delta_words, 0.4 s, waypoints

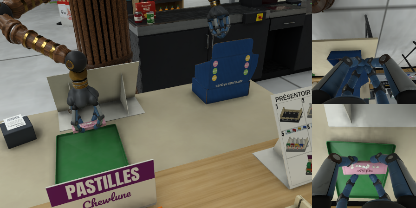R -320 647 1007, 0 100 0, 91 0 -42, 60, tips 0 -39 179, 40 -1 178, -2 40 178, -42 2 178. L 381 495 1707, 17 90 -40, 49 28 83, 5, tips 0 15 175, 8 2 174, 1 -10 174, -8 2 174. Base. Camera 735, -2 49 87, 100 5 0

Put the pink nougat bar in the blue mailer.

R right 85 up 41 away 29 tipaway 0 close 15t500509497i489509496m509490496r512491495 L right 1 down 1 open 5t500502501i500499501m500501500r499501501 B500500500
